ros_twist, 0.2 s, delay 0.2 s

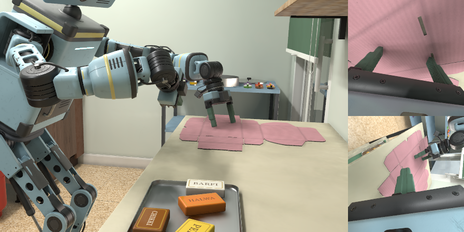R 583 -235 962, 9 82 -57, 10 56 82, 0. L 707 64 838, 29 -22 -93, 60 80 0, 100. Base. Camera 799 -1396 1168, -19 96 -21, 98 20 2

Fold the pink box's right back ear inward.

right_twist: {linear: {x: 0.000, y: 0.000, z: 0.000}, angular: {x: 0.00, y: 0.00, z: 0.00}}
right_gripper: {position: 0.000}
left_twist: {linear: {x: -0.151, y: -0.004, z: 0.007}, angular: {x: 0.39, y: 0.24, z: -0.21}}
left_gripper: {position: 0.100}
cmd_vel: {linear: {x: 0.000, y: 0.000}, angular: {z: 0.00}}
